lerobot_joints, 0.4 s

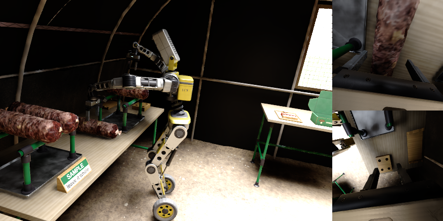R joints 131 67 -101 99 -69 114 -39, 380 -354 405, 0 1 -100, 96 -28 0, 49. L joints 96 29 -117 61 107 -71 12, 571 236 129, 0 -1 -100, 28 96 0, 108. Torso joints 410. Base. Camera 146 1844 732, -5 -95 -30, -99 2 11
{"right_j1.pos": 130.9, "right_j2.pos": 66.7, "right_j3.pos": -100.6, "right_j4.pos": 98.5, "right_j5.pos": -69.0, "right_j6.pos": 113.9, "right_j7.pos": -38.9, "right_grip.pos": 44, "left_j1.pos": 96.0, "left_j2.pos": 28.8, "left_j3.pos": -117.2, "left_j4.pos": 61.0, "left_j5.pos": 107.3, "left_j6.pos": -71.4, "left_j7.pos": 12.0, "left_grip.pos": 98, "t1.pos": 410.0, "forward.pos": 0.0, "left.pos": 0.0, "turn_left.pos": 0.0}

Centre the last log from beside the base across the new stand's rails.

{"right_j1.pos": 130.9, "right_j2.pos": 66.7, "right_j3.pos": -100.6, "right_j4.pos": 98.6, "right_j5.pos": -69.0, "right_j6.pos": 113.8, "right_j7.pos": -38.9, "right_grip.pos": 44, "left_j1.pos": 94.0, "left_j2.pos": 27.8, "left_j3.pos": -119.6, "left_j4.pos": 60.4, "left_j5.pos": 108.0, "left_j6.pos": -67.8, "left_j7.pos": 12.1, "left_grip.pos": 98, "t1.pos": 410.5, "forward.pos": 0.0, "left.pos": 0.0, "turn_left.pos": 0.0}
